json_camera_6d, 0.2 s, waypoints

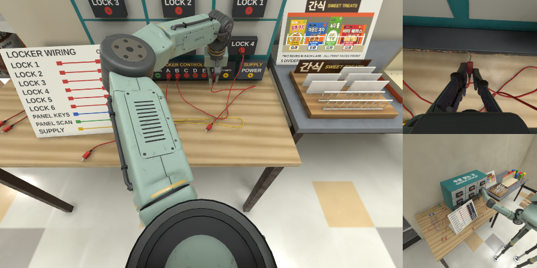R 52 -241 803, -1 39 92, 100 -3 2, 12. Base. Head 0 53. Camera 566, 0 -60 -80
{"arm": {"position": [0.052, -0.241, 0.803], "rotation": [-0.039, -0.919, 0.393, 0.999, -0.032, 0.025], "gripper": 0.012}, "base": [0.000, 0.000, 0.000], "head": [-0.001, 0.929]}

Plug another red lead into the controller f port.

{"arm": {"position": [0.052, -0.245, 0.806], "rotation": [-0.038, -0.920, 0.391, 0.999, -0.031, 0.025], "gripper": 0.000}, "base": [0.000, 0.000, 0.000], "head": [-0.001, 0.929]}
